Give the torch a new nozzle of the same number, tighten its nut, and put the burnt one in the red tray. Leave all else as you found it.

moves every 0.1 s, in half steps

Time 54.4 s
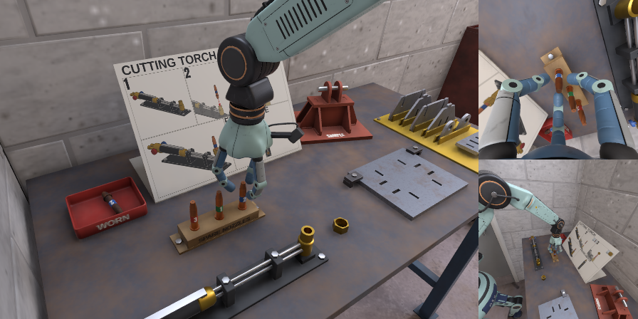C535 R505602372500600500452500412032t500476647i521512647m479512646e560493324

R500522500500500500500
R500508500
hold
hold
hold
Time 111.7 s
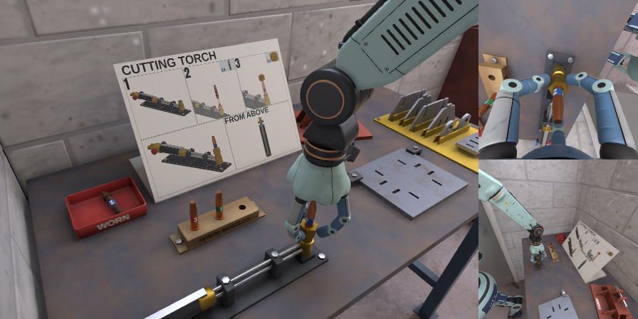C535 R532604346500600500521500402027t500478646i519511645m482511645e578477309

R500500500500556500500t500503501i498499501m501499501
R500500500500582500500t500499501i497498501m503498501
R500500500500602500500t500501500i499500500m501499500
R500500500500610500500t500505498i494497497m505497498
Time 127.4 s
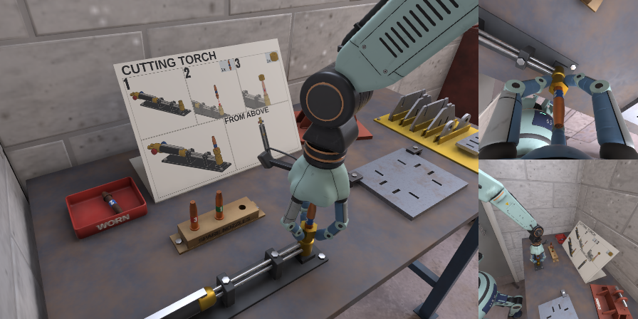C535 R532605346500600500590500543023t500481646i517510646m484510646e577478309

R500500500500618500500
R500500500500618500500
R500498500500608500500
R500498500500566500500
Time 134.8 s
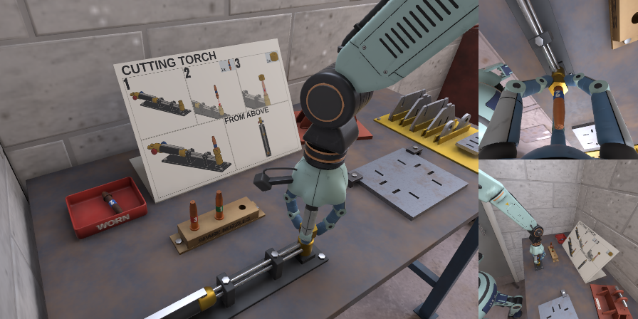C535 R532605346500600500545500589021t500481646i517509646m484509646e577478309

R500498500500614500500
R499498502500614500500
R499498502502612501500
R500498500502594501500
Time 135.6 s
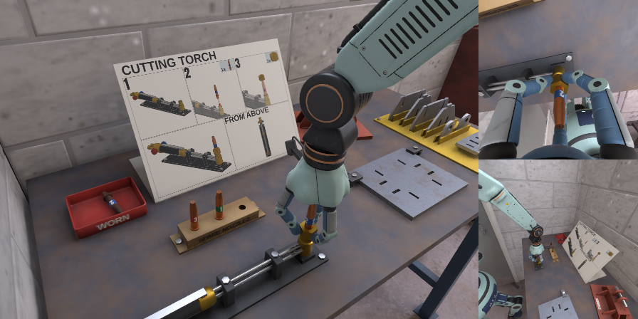C535 R532605346500600500598500480021t500482646i519504646m489514646e577478309

Ri471500486m514474486
Ri470501486m513473486
Rt501517491i470502486m513472485
Rt500513494i477499490m512479489
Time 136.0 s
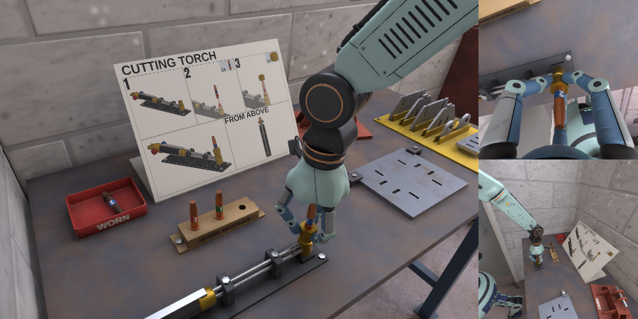C535 R532605346500600500597500477021t500482646i519504646m489514646e577478309

Rt500505498i492500497m504494497
R502496501t500499500i501500500m499501500
Rt500497500i503502500m497501500
Rt500495500i504503500m496502500
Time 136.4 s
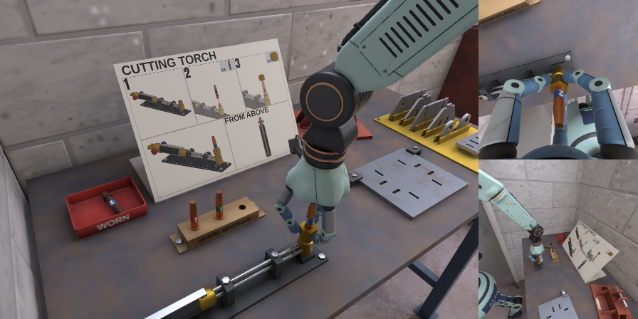C535 R532605346500600500597500477027t500478646i522505646m487516646e577478309

Rt500483500i514512500m482506500
Rt500473500i518516501m473509500
Rt500480500i515514501m478506500
Rt500490500i508509500m487503500
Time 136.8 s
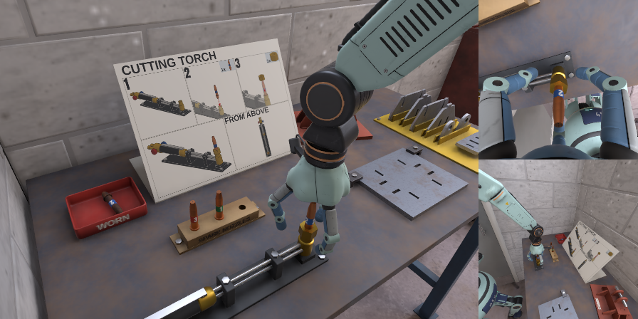C535 R532605346500600500597500476069t500456647i536518647m465523647e578478309

Rt500499500m496500500
hold
hold
R500492500
R500464500
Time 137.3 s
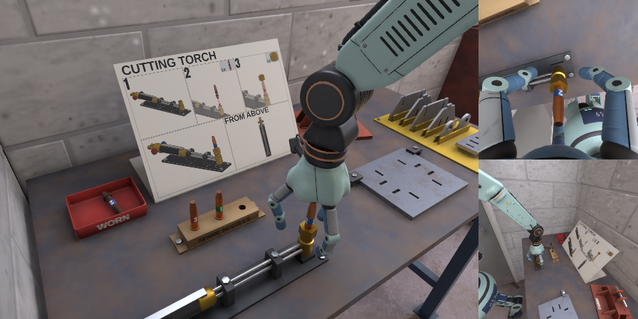C535 R532604346500600500597500476075t500454647i539522646m461523646e578477309

R500434500
R501422498
R500418500
R501420498
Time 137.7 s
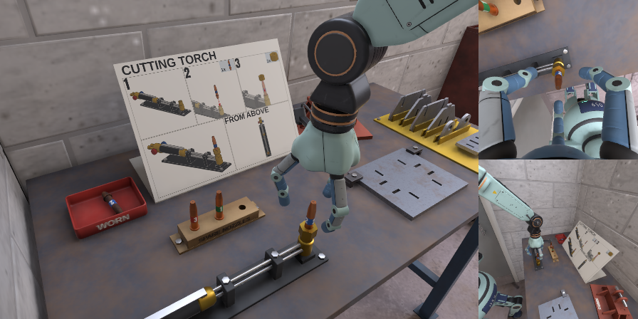C535 R533590346500600500597500476075t500454647i539522646m461523646e586473301

R505420494500496500500
R521432476500488500500
R538442459498482499500
R551452446498478499500
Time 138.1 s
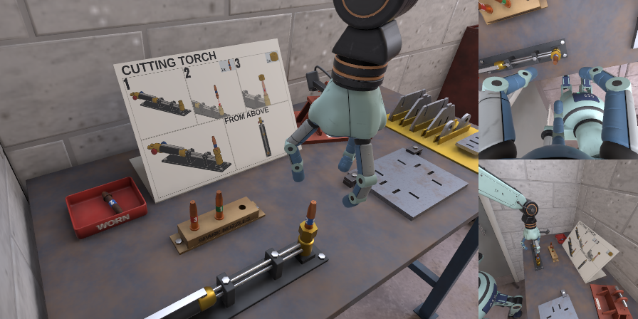C535 R537572341499600501599501484075t500454647i539522646m461523646e597469291

R552464444498476499500
R533480465498484499500
R510496490
hold
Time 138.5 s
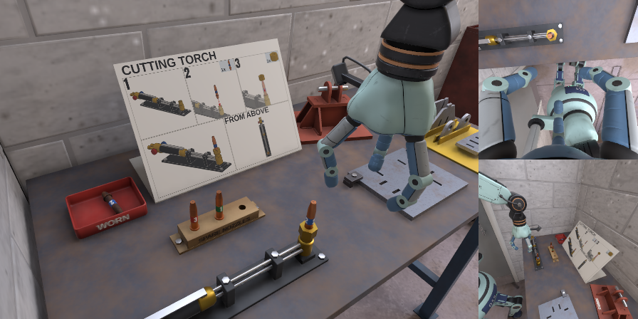C535 R544567333499600500600501496075t500454647i539522646m461523646e606468283

hold
hold
hold
R500500500
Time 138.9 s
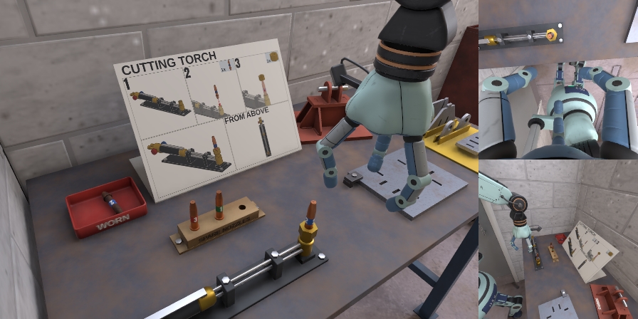C535 R544567333500600500600500496075t500454647i539522646m461523646e606468283

hold
hold
hold
hold
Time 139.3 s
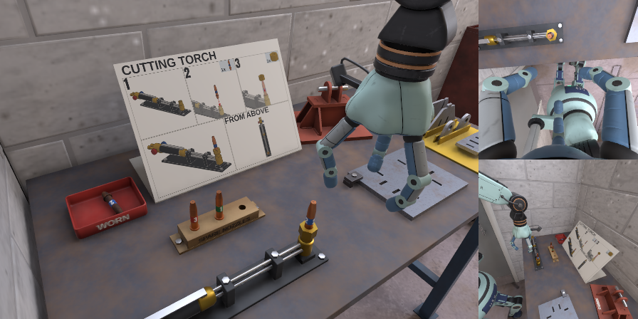C535 R544567333500600500600500496075t500454647i539522646m461523646e606468283

hold
hold
hold
hold
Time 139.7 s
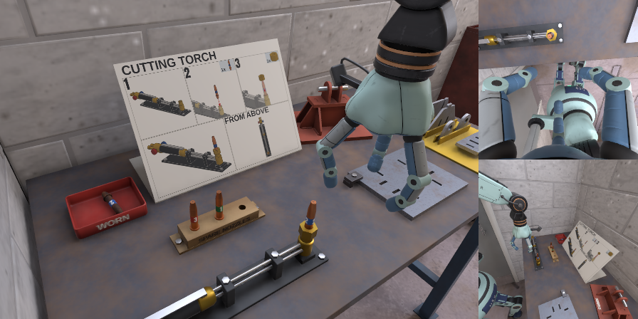C535 R544567333500600500600500496075t500454647i539522646m461523646e606468283

done
